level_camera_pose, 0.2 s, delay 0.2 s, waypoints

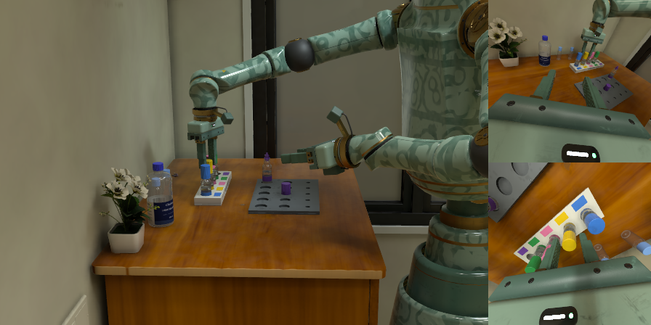R -109 422 1642, 1 100 0, -50 1 -86, 38. L 105 329 1327, -75 20 62, 64 0 77, 52. Base. Camera 520, -1 25 97, 100 2 0
R473605661501600500450501414038 L526582582425520562564500577052 B500500500

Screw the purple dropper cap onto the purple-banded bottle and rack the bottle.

R473602661501600500449501414038 L526582582424521562563501577052
